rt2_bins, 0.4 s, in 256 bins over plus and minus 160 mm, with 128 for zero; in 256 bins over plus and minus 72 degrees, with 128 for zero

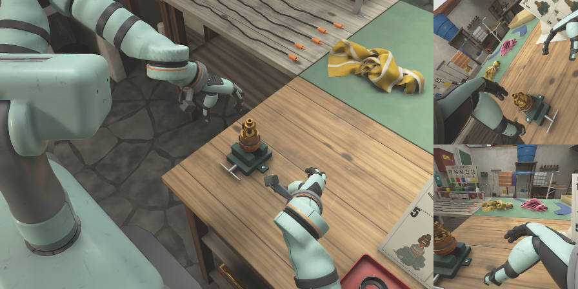R 473 -82 130, 18 68 -71, 96 -26 0, 72, tips 12 -3 104, 18 81 105, 4 81 105. L 457 119 216, 1 0 -100, -95 32 -1, 60, tips 13 -3 105, 18 -76 106, 4 -75 105. Base. Camera 62 -325 839, 40 48 -78, 72 -69 -6

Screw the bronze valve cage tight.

0 128 128 128 128 128 128 28 128 128 128 128 128 128 128 128 128 127 129 128 128 128 128 65 128 128 128 128 128 128 128 128 128 128 128 128
